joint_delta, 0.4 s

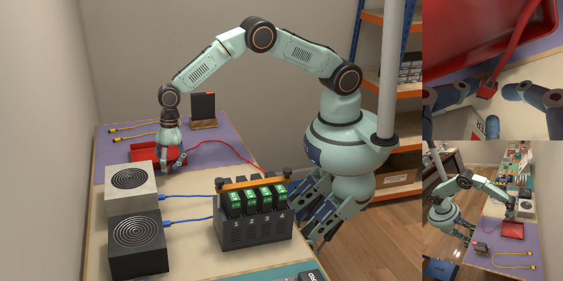R joints -4 47 70 11 48 -131, 621 81 38, 9 16 -98, -61 79 7, 40, tips 0 -26 146, 14 12 143, -34 20 146. Torso joints 239. Base. Camera 693 1175 757, -17 -85 -49, -98 21 -2

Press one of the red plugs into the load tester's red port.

R500500500500500500512t500493500i512504503m500501500 B500500500
